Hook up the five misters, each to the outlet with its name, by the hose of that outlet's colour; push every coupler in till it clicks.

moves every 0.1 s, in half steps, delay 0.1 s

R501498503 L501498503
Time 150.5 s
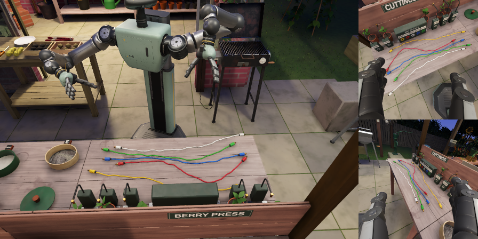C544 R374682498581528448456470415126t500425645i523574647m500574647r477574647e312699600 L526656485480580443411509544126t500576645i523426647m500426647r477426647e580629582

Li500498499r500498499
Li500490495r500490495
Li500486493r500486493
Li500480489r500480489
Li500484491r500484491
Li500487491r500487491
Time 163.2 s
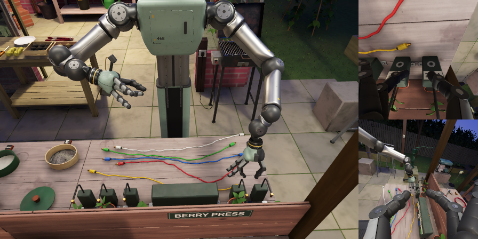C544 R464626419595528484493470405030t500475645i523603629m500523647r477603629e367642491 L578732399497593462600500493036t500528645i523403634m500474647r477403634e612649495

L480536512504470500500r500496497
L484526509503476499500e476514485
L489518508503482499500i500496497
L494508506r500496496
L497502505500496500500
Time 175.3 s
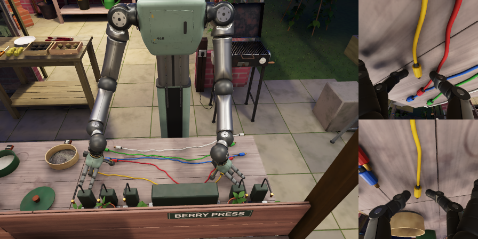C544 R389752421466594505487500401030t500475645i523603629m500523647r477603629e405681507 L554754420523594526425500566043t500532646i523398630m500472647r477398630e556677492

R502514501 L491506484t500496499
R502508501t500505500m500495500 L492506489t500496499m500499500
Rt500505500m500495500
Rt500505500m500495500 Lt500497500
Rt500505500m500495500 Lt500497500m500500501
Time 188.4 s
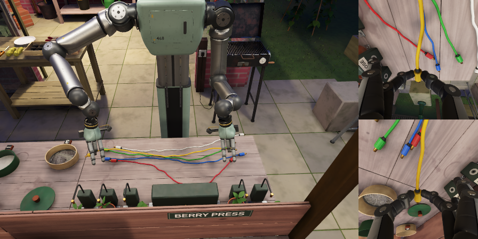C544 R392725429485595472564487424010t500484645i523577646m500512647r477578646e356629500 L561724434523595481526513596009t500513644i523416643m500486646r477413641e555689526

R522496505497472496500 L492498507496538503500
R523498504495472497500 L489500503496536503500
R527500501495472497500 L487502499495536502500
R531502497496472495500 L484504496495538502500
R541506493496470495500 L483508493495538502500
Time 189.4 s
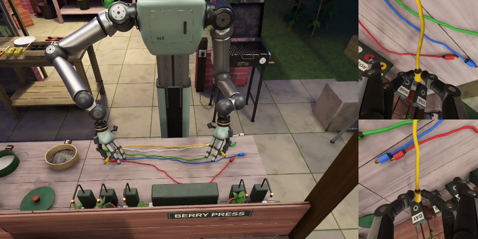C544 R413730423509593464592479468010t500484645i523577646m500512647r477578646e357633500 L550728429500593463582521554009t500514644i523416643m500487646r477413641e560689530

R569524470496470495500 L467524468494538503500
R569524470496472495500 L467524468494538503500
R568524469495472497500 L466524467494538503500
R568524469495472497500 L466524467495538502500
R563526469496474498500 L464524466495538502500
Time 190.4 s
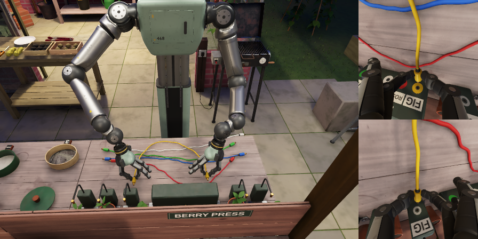C544 R443746405528590467596474510010t500484645i523577646m500512647r477578646e378648482 L531744409473590464596525491009t500514644i523416643m500487646r477413641e577681510

R500502484 L501506473
R500498496500500500500
L500498500498500499500
hold
hold
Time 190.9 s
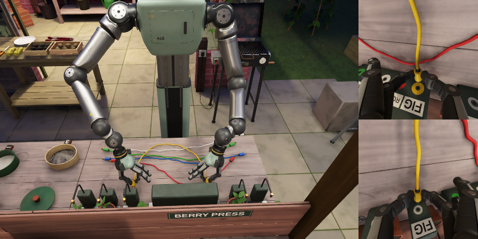C544 R443746401528590467596474511010t500484645i523577646m500512647r477578646e381649479 L531746404473589464596525490009t500514644i523416643m500487646r477413641e576679504

R500494491 L499496490
R500492479503502499500 L497494480502500501500
R499492477 L498494478
R500494479502500501500 L500496484
R502494485 L501496487
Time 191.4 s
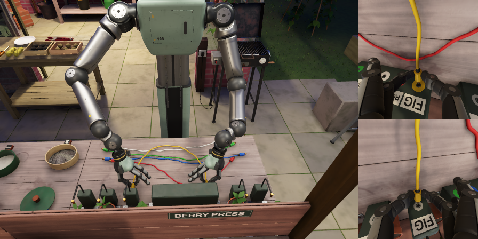C544 R443746397528590468596473509010t500484645i523577646m500512647r477578646e383648477 L531746400472589465596526490009t500514644i523416643m500487646r477413641e575678500

R501494489 L500496491
R501496489 L500496491
R501498489 L501498489
R501498489 L501500489
R500498491 L500498491
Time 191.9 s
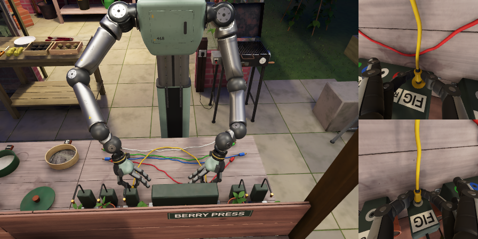C544 R443745393528591468596474510010t500484645i523577646m500512646r477578646e386648474 L531745396472589465596526490009t500514644i523416643m500487646r477413641e574677497

Rt500513495i500501500m500480491 L500498496
R500496496t500515494m500477489
Rt500517492m500473486
Rt500520491m500470483
Rt500523489m500466479
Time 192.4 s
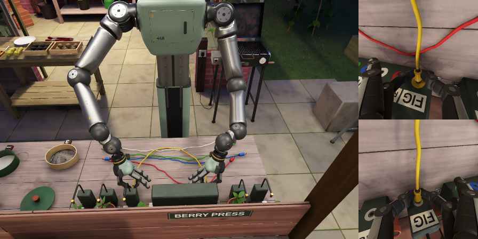C544 R443745393528591469596474510010t500484644i523578645m500512646r477578646e387648474 L531745396472590465596526490009t500514644i523416643m500487646r477413641e573676495

R501498494t500524488m500464478 L500496496
R500498491 L500496491
R500494479t500523488 L501496482
R502492467 L500494475500498500500
R501492464 L501494473
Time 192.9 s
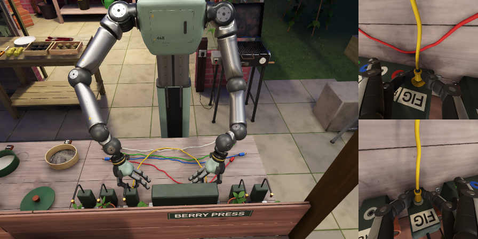C544 R443745391528591469596474510009t500485644i523578645m500512646r477578646e388648473 L531745394473590465596525490009t500513644i523416643m500487646r477413641e573676494

R500490463 L504492472
R501492464 L501494473t500477488m500535479
R502494467 L501496473
L500496475
R502494471 L499498477
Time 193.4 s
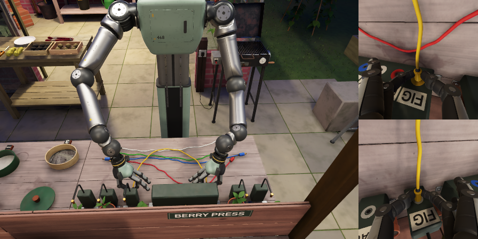C544 R443745390528591470596474510009t500486644i523578645m500512646r477578646e391648470 L531745393473590466596525490009t500513644i523416643m500487646r477413641e572674491

L500496479
R501492469 L501494478
hold
hold
R500494484 L501496489
R501496498 L501496498
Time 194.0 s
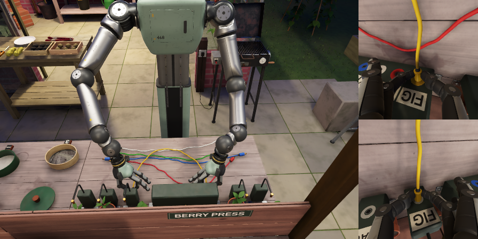C544 R443745390528591470596474510009t500486644i523578645m500512646r477578646e392648470 L531745393473590466596525490009t500513644i523416643m500487646r477413641e572674490

R500498504 L501498503
R501498507 L502498505
R501498507 L502498505
hold
Rt500517492i500499500m500471484r500499500
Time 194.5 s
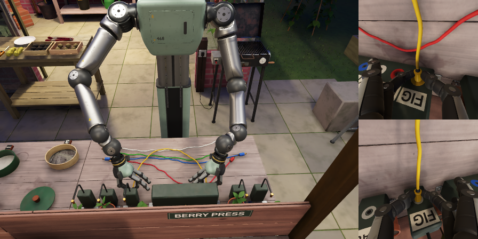C544 R443745390528591468596474509009t500486644i523578645m500512646r477578646e388648472 L531745393473590465596525491009t500513644i523416643m500487646r477413641e573675493

Rt500512495i500498500m500479490r500498500
Rt500508497i500499500m500485494r500499500 Lt500482491i500496498m500528485
Rt500503499i500501500m500494498r500501500 Lt500494497i500499499m500510496
Rt500501500m500499500 Lt500501500i500499500m500500501r500499500
Rt500500499m500500499 Li500501501m500499500
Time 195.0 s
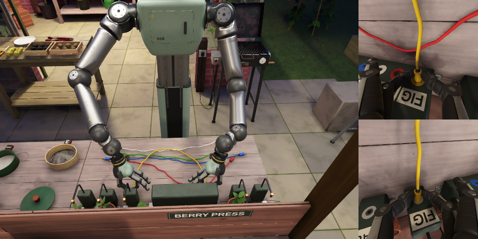C544 R443745390528590468596474509011t500485644i523577646m500513647r477576646e388648473 L531745393473590465596526491010t500514644i523415642m500486646r477413641e573676494

Rt500500499m500500499 Lt500501500i500503502
Rt500499499m500500499 Li500503502m500500499
Rt500497500m500502500 Lt500503500i500497498m500498499r500498499
Rt500492500i500508496m500508499r500508496 Lt500508500i500492495m500494500r500493496
Rt500491501i500514492m500509500r500514492 Lt500509500i500491494m500493500r500490493
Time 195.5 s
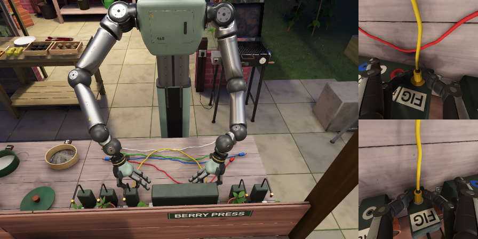C544 R443745391528591468596474509015t500483644i523578646m500515647r477577646e388648473 L531745393473590465596525491015t500516645i523417644m500483647r477412641e573676494

Rt500494501i500514492m500506500r500514492 Lt500506500i500487491m500495500r500493495
Rt500498500i500513491r500513491 Li500492494m500498500
Ri500512491r500513491 Lr500496496
Rt500501500i500510492r500511492 Li500491492r500496496
Ri500507494m500499500 Li500491492r500494495
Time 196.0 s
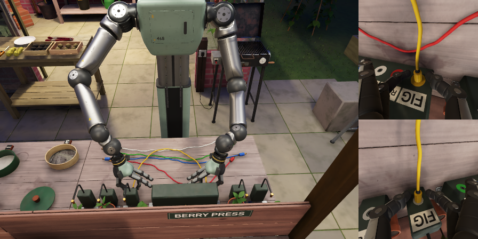C544 R443745391528591468596474509029t500476645i523595635m500523647r477595635e388648473 L531746393473590465596525491028t500523645i523406637m500477646r477403634e573676494

R501496503 L501496503i500491492
R497486505r500501499 L505484507e496502503
R493474512i500501499 L509468516i500493494
R489460524 L508452534i500496496
R489452537500502500500r500502498 L510444551500498500500i500496496
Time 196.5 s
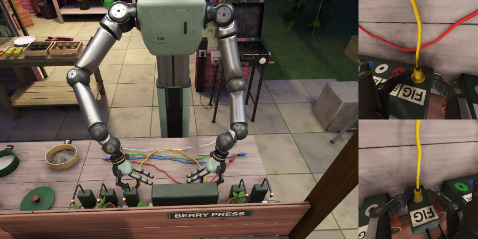C544 R443743392528591468596474509027t500477645i523602629m500522647r477601631e386647474 L532742395473590465596526491028t500523645i523401632m500477647r477397629e573676496

R488448555502508501500 L518450567498488504500i500499499
R489454565504516502500 L526462576499478506500i500499499
R489468562503524504500 L532478575498470508500
R489482549503530504500e478492520 L533490564495466509500
R487492541504532505500 L534496558494464511500
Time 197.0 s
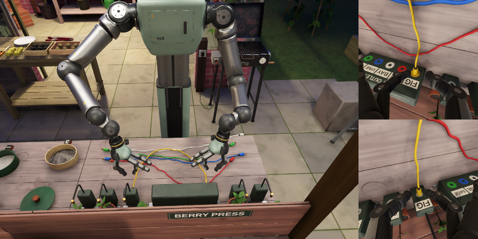C544 R439731405523591466597475498027t500477645i523602629m500522647r477601631e374643482 L537731412475588460596529504028t500523645i523398629m500477647r477397629e578682513

R487494536504532505500 L535496556497462510500e502512592
R486494538504532505500 L534496555497464510500e498508590
R486494538504532505500 L532496559495464509500
R485494540504532505500 L533494560495464509500
R488494539504532505500 L533496560495464509500
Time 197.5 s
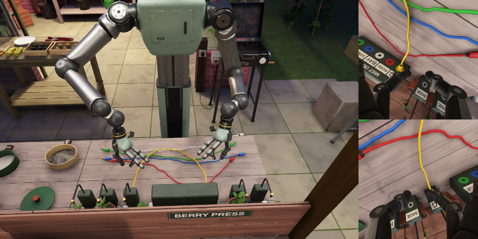C544 R435730415509593465593479468027t500477645i523602629m500522647r477601631e371643486 L546730427483584449585539535028t500523645i523398629m500477647r477397629e579684539

R488496539504532505500 L534500558495464509500
R488498539504532505500 L534502558495464509500
R486500538504532505500 L535502561495464509500
R485502540504534505500t500499500m500501500 L534504562495464509500t500501500e486474584
R485504540504532505500 L535506561495464509500
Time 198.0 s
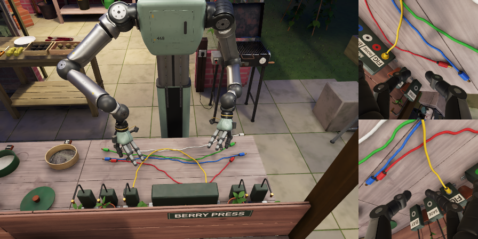C544 R431729426495594468579484441027t500477645i523602629m500522647r477601631e372645487 L556730442494581442565547559028t500523645i523398629m500477647r477397629e580679563

R485506540504532505500e513502484 L534510562495464509500
R484508541506532506500m500501500e513494477 L536512563493464508500
R484510541506534506500e514492475 L538514564495464509500
R484512541504534505500e513492477 L538516564495464509500
R483514543504534505500e512488475 L538522567495462509500
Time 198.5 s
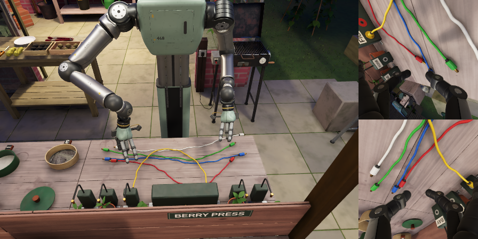C544 R426731437482595475559490420029t500476645i523602629m500523647r477601631e374645483 L566733459507579439538555575029t500524645i523398629m500477647r477397629e572671583

R482518545504532505500e513484473 L538524567495462509500
R482520545504532505500e513480473 L540526568495464509500
R482522545504532505500e514484475 L540530568495464509500
R483522543504534505500e514490478 L540530568495464509500
R483522543504532505500e511494483 L540530568495464509500
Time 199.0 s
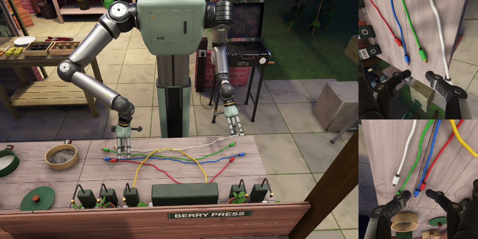C544 R421737448472595485532495405029t500476645i523602629m500523647r477601631e377641477 L577740476521577440505560580029t500524645i523398629m500477647r477397629e562663596

R483520543504530505500e510498490 L538528567495464509500
R486518538504528505500e509496489 L535526561496468507500
R487514532504522502500e509492489 L530522553499474506500
R490510522504516502500e506492489 L523516538499480506500
R493506517502512501500e504494493 L515510527498486504500
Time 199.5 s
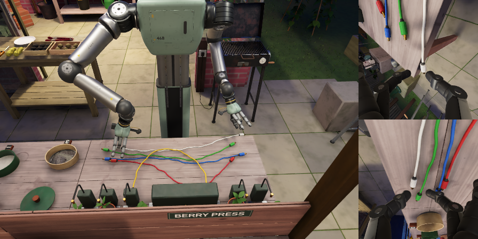C544 R416742459467594497506499400029t500476645i523602629m500523647r477601631e379639473 L586747493532578446477562575029t500524645i523398629m500477647r477397629e553658602

L508504514
R501500503 L502500505500498500500
R501500503
hold
hold
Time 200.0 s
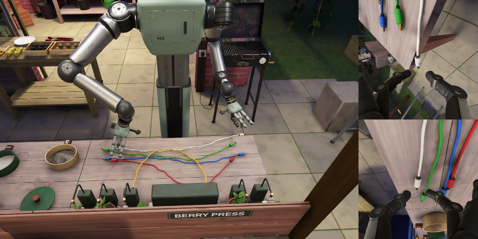C544 R416744461466594499501500400029t500476645i523602629m500523647r477601631e380639473 L588749496534578447471562573029t500524645i523398629m500477647r477397629e552657602

L502500501
hold
R502498501
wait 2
R501498503
hold
R501504503m500499500 L502504496
R501514503500502500500e510502494 L504512489499500502500
R501524503500504500500e513500489 L506518481498502504500
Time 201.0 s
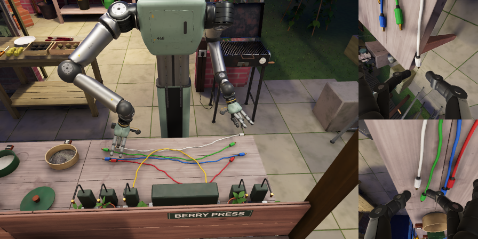C544 R416744461466594499501500400029t500476645i523602629m500523647r477601631e380639473 L589749496534578447471562573029t500524645i523398629m500477647r477397629e552658602

R499528502e515502490 L507524474498502504500
R499528502500502500500 L506524476
R499524502 L504520480499500502500
R501520503t500503500m500496500r500502498 L501518487t500497500m500503500
R500518504t500504500m500495500 L500516488499500502500t500496500m500505500
